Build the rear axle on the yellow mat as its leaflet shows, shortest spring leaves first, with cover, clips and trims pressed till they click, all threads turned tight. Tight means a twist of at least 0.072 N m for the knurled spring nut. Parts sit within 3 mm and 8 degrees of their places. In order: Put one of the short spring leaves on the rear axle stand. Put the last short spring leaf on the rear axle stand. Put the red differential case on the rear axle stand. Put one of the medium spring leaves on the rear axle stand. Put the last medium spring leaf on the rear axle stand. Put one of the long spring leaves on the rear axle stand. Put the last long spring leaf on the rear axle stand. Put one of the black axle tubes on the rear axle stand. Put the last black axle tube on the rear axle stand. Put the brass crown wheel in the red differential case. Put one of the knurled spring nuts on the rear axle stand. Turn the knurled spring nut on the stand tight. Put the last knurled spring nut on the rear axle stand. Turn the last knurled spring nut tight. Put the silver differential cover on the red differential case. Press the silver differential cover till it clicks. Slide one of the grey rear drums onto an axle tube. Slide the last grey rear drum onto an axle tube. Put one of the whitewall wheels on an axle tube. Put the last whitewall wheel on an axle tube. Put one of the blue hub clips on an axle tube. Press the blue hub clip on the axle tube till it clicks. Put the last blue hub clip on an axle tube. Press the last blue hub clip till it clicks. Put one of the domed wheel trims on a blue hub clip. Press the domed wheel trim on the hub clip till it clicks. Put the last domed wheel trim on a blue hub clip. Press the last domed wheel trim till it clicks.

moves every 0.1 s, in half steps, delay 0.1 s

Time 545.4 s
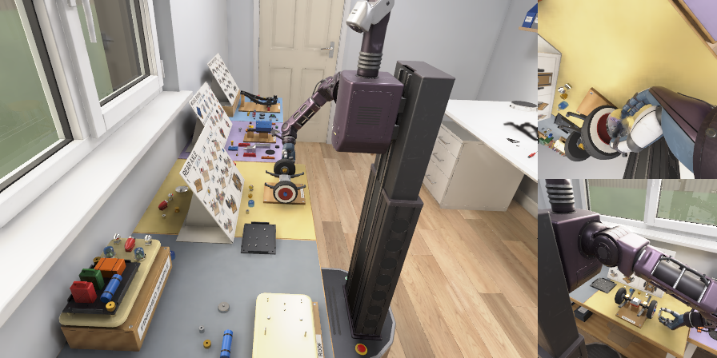C529 R522662572495500400500600500047t513508605i520568605m505568605r491535549l482534545e569587609

R496500490
R499500487
R499500487
R499498487
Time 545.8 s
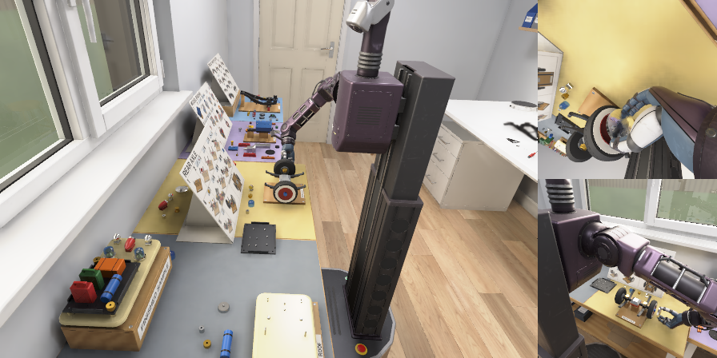C529 R522662570495500400500600500047t513508605i520569605m505568605r491535549l482534545e569587609

R499498487
R499500487
R499500487
R500498485
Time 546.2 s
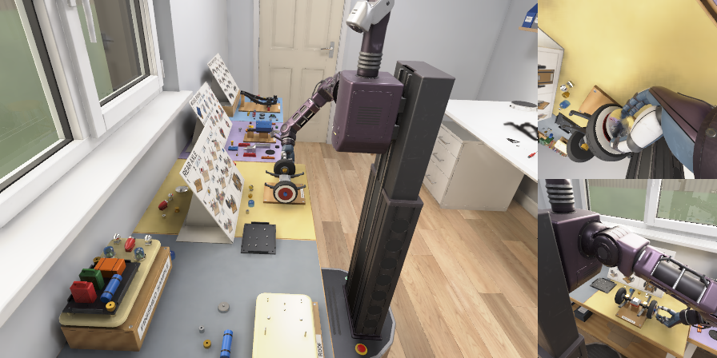C529 R521662567495500400500600500047t513508605i520568605m505568605r491535549l482534545e569587609

R502498486
R501500487
R499500487
R498500488
